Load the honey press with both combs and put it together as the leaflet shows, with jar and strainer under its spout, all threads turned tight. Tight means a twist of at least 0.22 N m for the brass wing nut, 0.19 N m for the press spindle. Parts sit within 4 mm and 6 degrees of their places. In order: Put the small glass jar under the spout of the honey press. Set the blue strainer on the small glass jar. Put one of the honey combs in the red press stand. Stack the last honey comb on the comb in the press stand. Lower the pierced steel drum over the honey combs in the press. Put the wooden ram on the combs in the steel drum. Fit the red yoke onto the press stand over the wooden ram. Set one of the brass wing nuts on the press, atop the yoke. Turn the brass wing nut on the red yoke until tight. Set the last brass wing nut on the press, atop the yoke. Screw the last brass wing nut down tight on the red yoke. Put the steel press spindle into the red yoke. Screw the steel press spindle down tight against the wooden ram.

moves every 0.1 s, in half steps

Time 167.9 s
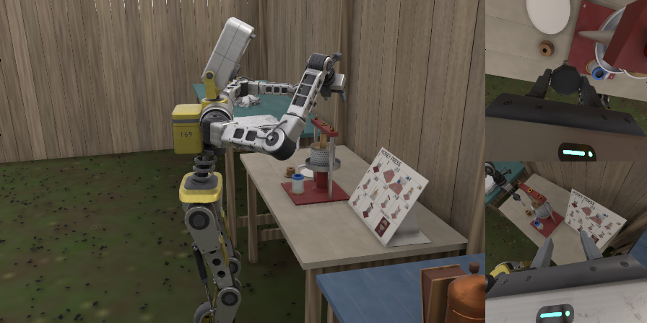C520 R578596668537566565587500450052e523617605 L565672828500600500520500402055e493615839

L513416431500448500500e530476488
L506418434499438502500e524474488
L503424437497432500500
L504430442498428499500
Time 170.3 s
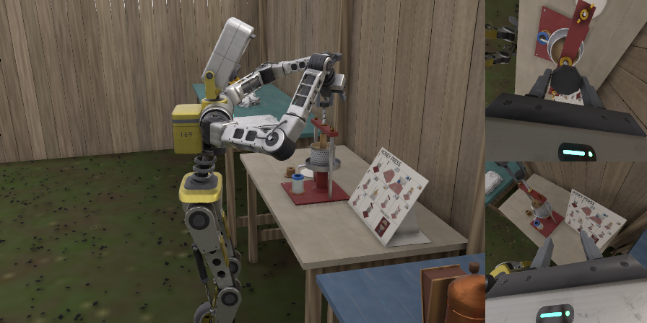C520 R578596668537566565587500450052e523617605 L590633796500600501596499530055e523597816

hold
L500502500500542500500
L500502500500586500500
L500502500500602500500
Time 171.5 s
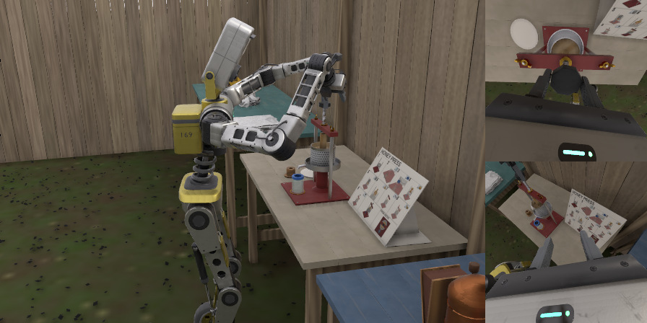C520 R578596668537566565587500450052e523617605 L590633796501600500488500401055e523599816

L499502502500602500500
L499502502500602500500
L499502502500602500500
L499502502500604500500
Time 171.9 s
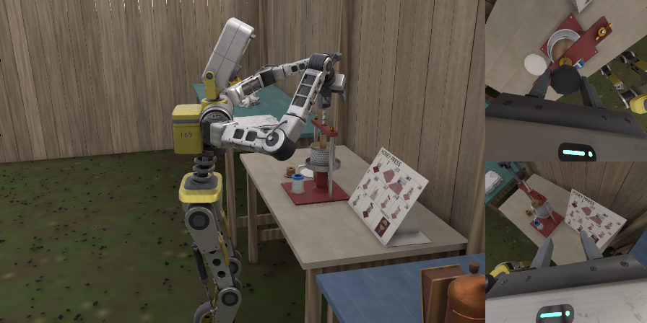C520 R578596668537566565587500450052e523617605 L590634796500600499422499438055e524600816

L499502502500604500500
L499502502501602498500
L499502502501602498500e496498502
L499502502501602498500
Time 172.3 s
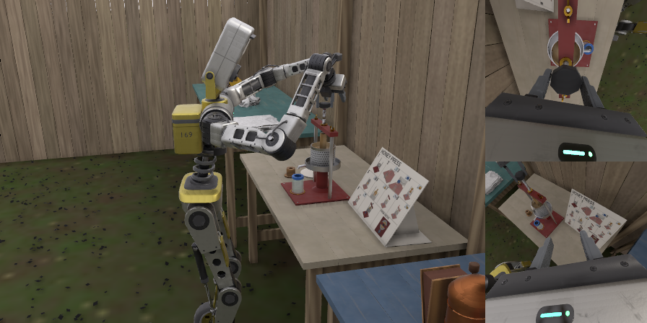C520 R578596668537566565587500450052e523617605 L590634795499600499401499511055e524600816

L500502503501604498500
L500502503500604497500
L500502503500602497500
L500502503500602497500
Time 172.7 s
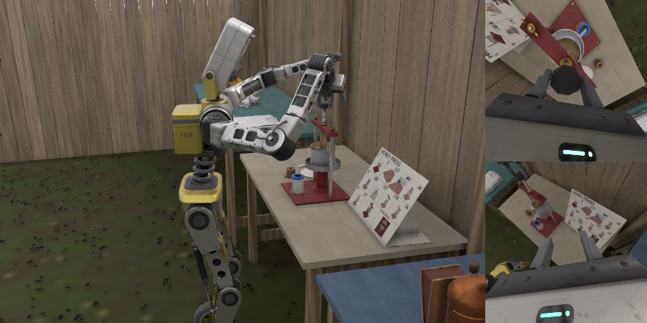C520 R578596668537566565587500450052e523617605 L590634796498600500437499578055e525601816

L500502503500602497500
L500502503498602499500
L500502503498596499500
L500502503498560499500
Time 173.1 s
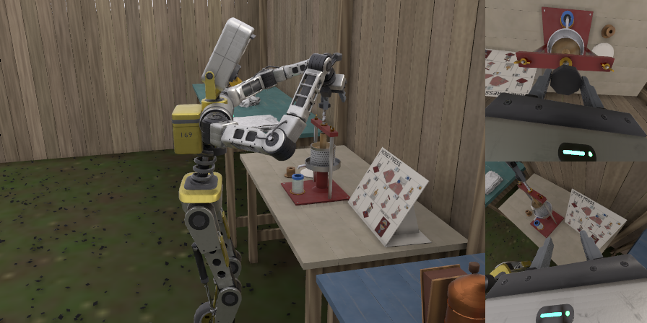C520 R578596668537566565587500450052e523617605 L590634796499600501504499600055e525602816

hold
L502502501498504499500
hold
hold
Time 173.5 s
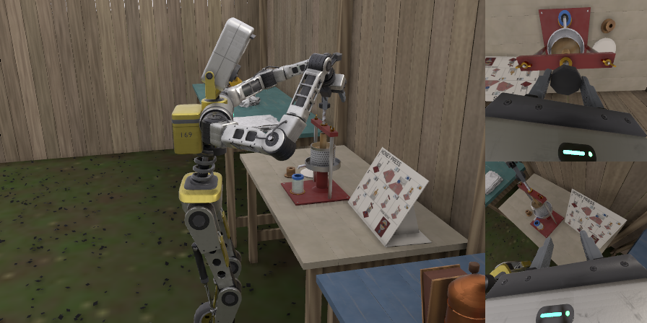C520 R578596668537566565587500450052e523617605 L590634796499600501509499600055e525602816

L500502503500498500511
hold
hold
L500500497
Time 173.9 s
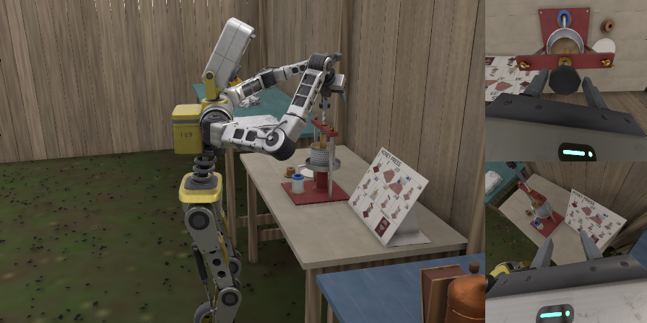C520 R578596668537566565587500450052e523617605 L590635796499600501508499600066e525602816

L500500497498492499500
L501500498498454499500
L503500500497412500500e498490499
L501500498497394500500
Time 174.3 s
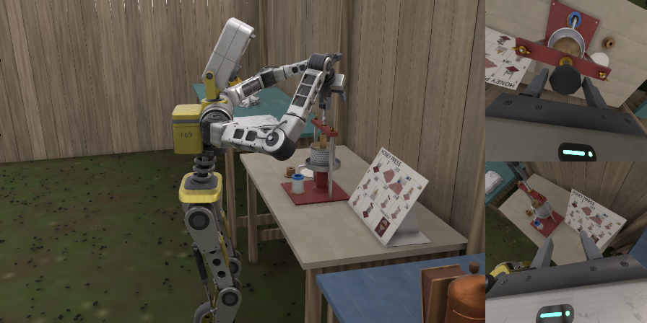C520 R578596668537566565587500450052e523617605 L590635796499600500464500593066e524601816

L498500499500392500500
L500500500500390500500
L502500501500390500500
L500500500499390502500
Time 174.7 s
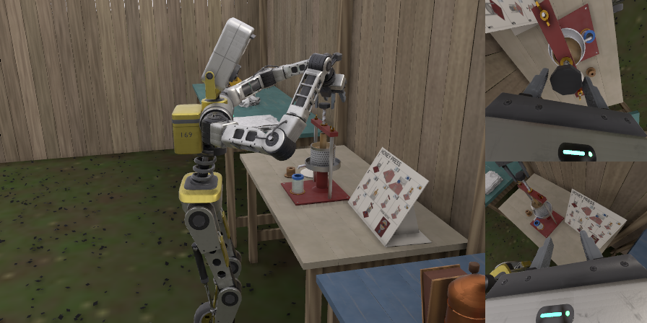C520 R578596668537566565587500450052e523617605 L590635796500600500407500536066e524601816

L500500500499390502500
L500500500500390500500
L500500500500390500500
L500500500500390500500
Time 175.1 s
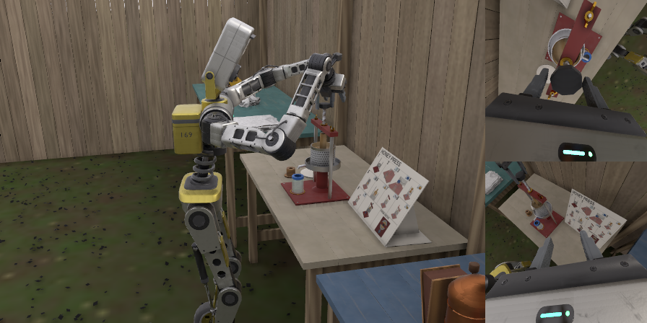C520 R578596668537566565587500450052e523617605 L590635796500600500411500455066e524601817

L500500500500390500500
L500500500499392502500e494492501
L500500500499392502500
L500500500500390500500
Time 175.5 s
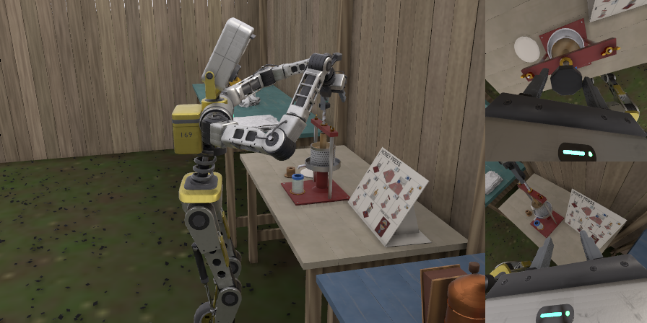C520 R578596668537566565587500450052e523617605 L590635796500600500474500404066e524600817

L500500500500390500500
L500500500500390500500
L500500500500390500500
L500500500500390500500
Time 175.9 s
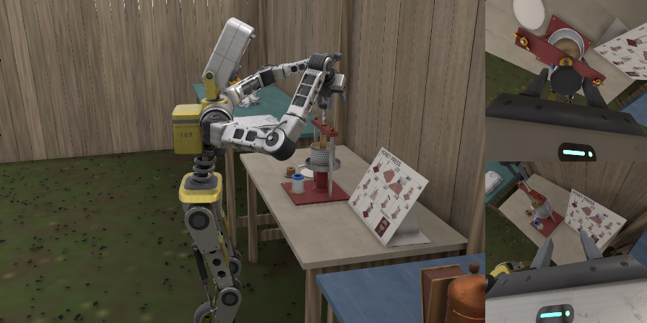C520 R578596668537566565587500450052e523617605 L590635796501600501554500416066e523599817

L500500500499390502500
L500500500499392502500e500492497
L500500500500392500500
L500500500500390500500
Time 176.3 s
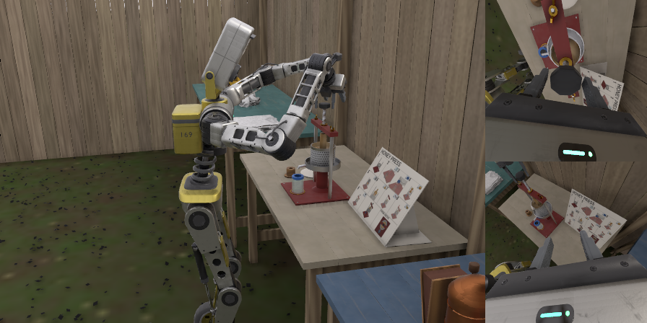C520 R578596668537566565587500450052e523617605 L590635796500600501599500483066e523598816

L500500500499390502500
L500500500499390502500
L500500500500396500500
L500500500500430500500
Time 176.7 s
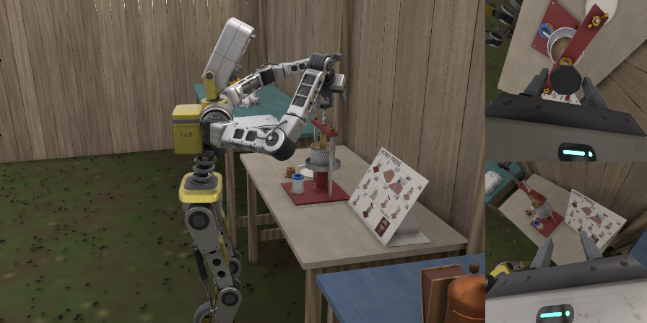C520 R578596668537566565587500450052e523617605 L590635796500600500582500558066e523598816

L500500500500466500460
L500500500500486500460
L498500499500496500460
L500500500500500500490
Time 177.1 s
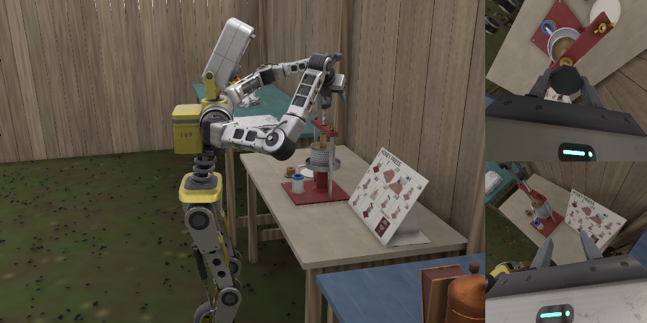C520 R578596668537566565587500450052e523617605 L590635796500600500575500566055e523598816

L500500500500508500490
L500500500500544500490
L502502501500584500500e501498498
L500502500500600500500
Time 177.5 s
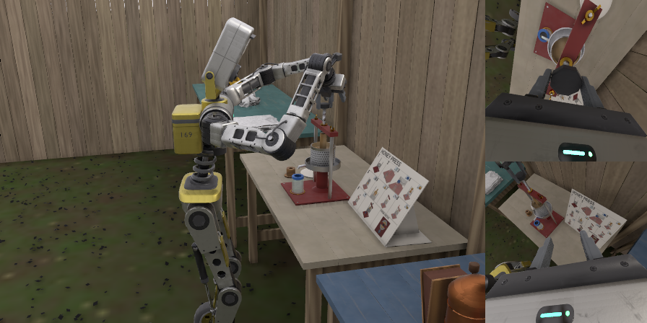C520 R578596668537566565587500450052e523617605 L590635796500600500596500528055e523598816

L500502500501602498500
L500502500501604498500
L500502500501604498500
L500502500498602499500
